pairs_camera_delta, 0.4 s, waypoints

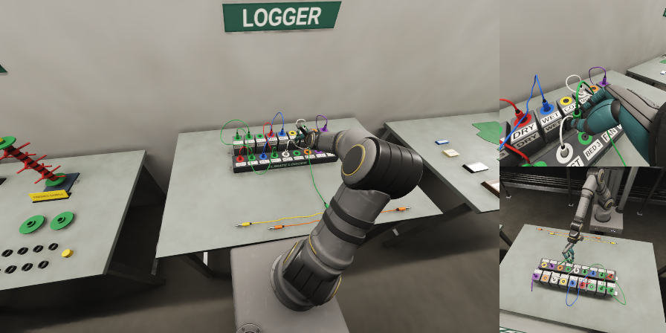R 225 -134 794, -48 8 87, 74 -50 45, 2, tips 13 29 105, 15 50 106, 6 38 53. Base. Camera 1545, 0 -64 -77

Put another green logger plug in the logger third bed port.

position x=+23 y=+13 z=+39 rotation rx=+2.0 ry=-0.6 rz=-1.1 grip=-2 thumb thumb_x=+2 thumb_y=+9 thumb_z=-3 index index_x=+1 index_y=-10 index_z=-3 middle middle_x=+0 middle_y=+0 middle_z=+0 | base forward=+0 left=+0 turn_left=+0.0
